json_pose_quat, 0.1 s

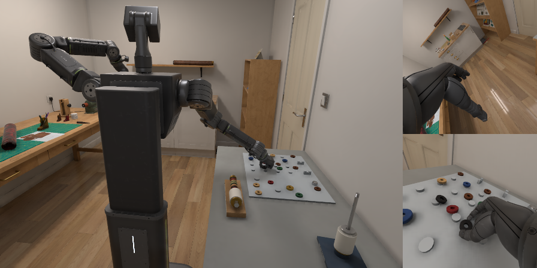R 445 -559 21, 42 11 -90, 27 -96 1, 15, tips 14 18 105, 13 56 105, 5 37 62, -8 34 55, -18 33 50. L 443 267 485, 0 0 -100, -100 0 0, 81, tips 13 10 103, 18 -89 104, 3 -89 105, -11 -90 102, -24 -88 86. Base. Camera -825 -333 626, 94 12 -31, 13 -99 2
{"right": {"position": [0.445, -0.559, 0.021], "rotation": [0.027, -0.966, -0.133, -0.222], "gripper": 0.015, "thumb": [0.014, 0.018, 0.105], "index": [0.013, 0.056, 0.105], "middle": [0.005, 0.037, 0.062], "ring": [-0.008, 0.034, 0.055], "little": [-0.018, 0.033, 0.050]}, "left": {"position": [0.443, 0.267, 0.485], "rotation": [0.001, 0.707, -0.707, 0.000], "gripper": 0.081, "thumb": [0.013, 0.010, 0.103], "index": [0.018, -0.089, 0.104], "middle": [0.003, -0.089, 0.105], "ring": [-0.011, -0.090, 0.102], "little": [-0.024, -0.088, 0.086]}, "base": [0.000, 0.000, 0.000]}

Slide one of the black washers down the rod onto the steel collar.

{"right": {"position": [0.446, -0.558, 0.030], "rotation": [0.026, -0.966, -0.133, -0.222], "gripper": 0.001, "thumb": [0.013, 0.025, 0.104], "index": [0.013, 0.052, 0.104], "middle": [0.005, 0.037, 0.059], "ring": [-0.008, 0.034, 0.053], "little": [-0.017, 0.033, 0.048]}, "left": {"position": [0.443, 0.266, 0.485], "rotation": [0.001, 0.708, -0.707, -0.001]}}
